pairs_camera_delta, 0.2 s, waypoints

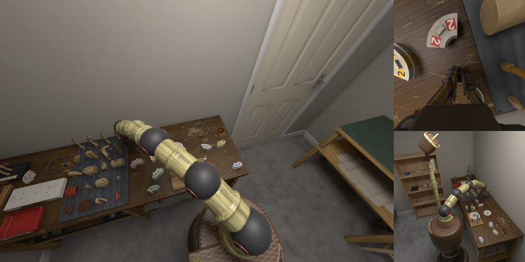R -446 145 1049, -1 61 79, -100 -5 3, 11. Base. Head -13 52. Camera 1762, 1 -61 -79

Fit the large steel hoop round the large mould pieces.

position x=+1 y=-8 z=-12 rotation rx=+0.0 ry=+0.0 rz=-0.1 grip=-6 | base forward=+0 left=+0 turn_left=+0.0
